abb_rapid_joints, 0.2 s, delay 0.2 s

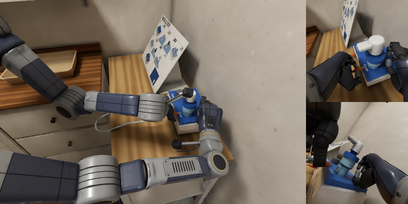R joints 2 50 10 21 94 -69 -109, 685 -34 97, 39 75 -53, 30 44 85, 0, tips 20 41 99, 18 62 107, 6 43 74, -10 40 66, -22 39 60. L joints -39 47 -2 55 -42 -100 121, 577 -14 76, 42 -7 -91, -17 -99 0, 1, tips 17 -35 106, 18 -57 108, 7 -45 62, -10 -43 56, -22 -42 51. Torso joints 594. Base. Camera 369 -379 549, 24 68 -69, 94 -34 -2
T_ROB_R: MoveAbsJ [1.8,50.0,10.5,21.4,94.5,-69.5,-109.1], vmax, fine, tool0;
T_ROB_R: g_MoveTo 0.0;
T_ROB_R: Set_thumb [20.3,41.3,99.2];
T_ROB_R: Set_index [18.3,61.6,107.3];
T_ROB_R: Set_middle [6.4,43.3,74.1];
T_ROB_R: Set_ring [-10.0,40.0,66.1];
T_ROB_R: Set_little [-21.6,39.0,59.8];
T_ROB_L: MoveAbsJ [-38.7,46.9,-2.3,54.8,-42.4,-99.5,121.2], vmax, fine, tool0;
T_ROB_L: g_MoveTo 1.5;
T_ROB_L: Set_thumb [17.3,-34.5,105.7];
T_ROB_L: Set_index [18.5,-56.7,107.7];
T_ROB_L: Set_middle [6.5,-45.3,62.4];
T_ROB_L: Set_ring [-10.0,-42.9,55.9];
T_ROB_L: Set_little [-21.9,-41.9,50.7];
Set_torso [594.3];
Set_base [0.0,0.0,0.0];

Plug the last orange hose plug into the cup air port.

T_ROB_R: MoveAbsJ [1.9,51.6,11.5,14.7,95.4,-70.4,-114.1], vmax, fine, tool0;
T_ROB_R: g_MoveTo 12.4;
T_ROB_R: Set_thumb [16.7,24.6,105.2];
T_ROB_R: Set_index [17.9,61.2,107.2];
T_ROB_R: Set_middle [6.3,43.4,73.8];
T_ROB_R: Set_ring [-10.0,40.2,65.8];
T_ROB_R: Set_little [-21.2,39.2,59.5];
T_ROB_L: MoveAbsJ [-38.5,49.0,-2.0,50.9,-42.5,-98.7,122.7], vmax, fine, tool0;
T_ROB_L: g_MoveTo 0.0;
T_ROB_L: Set_thumb [18.5,-40.5,102.7];
T_ROB_L: Set_index [19.9,-49.3,103.6];
T_ROB_L: Set_middle [6.5,-45.4,62.3];
T_ROB_L: Set_ring [-10.1,-43.1,55.8];
T_ROB_L: Set_little [-21.5,-41.9,50.6];
Set_torso [593.3];
